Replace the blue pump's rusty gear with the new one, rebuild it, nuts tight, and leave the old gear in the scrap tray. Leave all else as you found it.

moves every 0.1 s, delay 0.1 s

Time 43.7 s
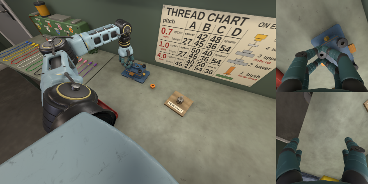C553 R602563239500600499497501600112t519434631i519566631m481566631r481434631e589506164 L483608389500600500575500566000t519506630i519495631m481494631r481505631e428555335 E547552

L500499499500418500500
L500499499500418501500e500498501
L500499499500418501500
L500499499500418500500
L500500499500417500500
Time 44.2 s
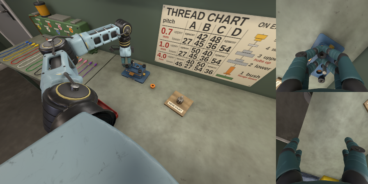C553 R602563239500600499497501600112t519434631i519566631m481566631r481434631e589506164 L483608389500600500485500599000t519506630i519495631m481494631r481505631e428555335 E547552

L500500499500417500500
L500500499500418500500
L500500499500418500500
L500500499500418500500t500494497i500511494m500511494r500489494
L499500499500422500500t500502499i500501498m500501498r500500498
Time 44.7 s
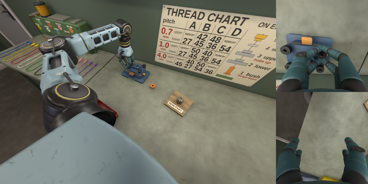C553 R602563239500600499497501600112t519434631i519566631m481566631r481434631e589506164 L483608389500600500402500519000t519506630i519495631m481494631r481505631e428555335 E547552

L499500499500443500500t500507501i500493500m500494500r500507500
L499500499500467500500i500492500m500493500r500507500
Lm500495501r500506501
L500499498500495500500i500495500
Li500498500
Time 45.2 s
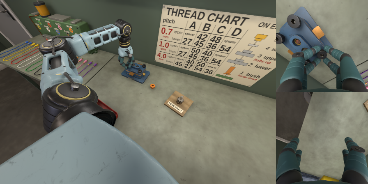C553 R602563239500600499497501600112t519434631i519566631m481566631r481434631e589506164 L483608389500600500408500460008t519512631i519488631m481488631r481512631e428555335 E547552

hold
L500499499i500501500
L500498499500504500500
L500496499500525500500
L500494499500548500500
